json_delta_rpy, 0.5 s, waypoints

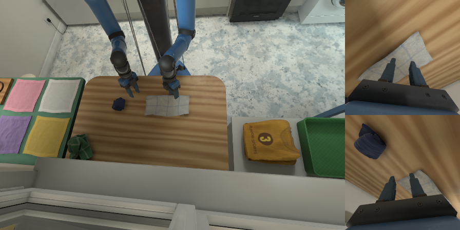R 422 -79 232, 34 6 -94, -81 52 -27, 38. L 415 155 207, 25 6 -97, 68 70 22, 38. Base. Camera 812 276 1028, -31 -14 -94, -8 99 -12

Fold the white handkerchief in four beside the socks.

{"right": {"position": {"x": 22.6, "y": -39.5, "z": 20.1}, "rotation": {"roll": 5.7, "pitch": 4.0, "yaw": -11.9}, "grip": 0.46}, "left": {"position": {"x": 16.4, "y": -21.4, "z": 6.2}, "rotation": {"roll": -4.2, "pitch": 6.0, "yaw": 17.4}, "grip": 0.43}, "base": {"forward": 0.1, "left": 0.2, "turn_left": 0.0}}
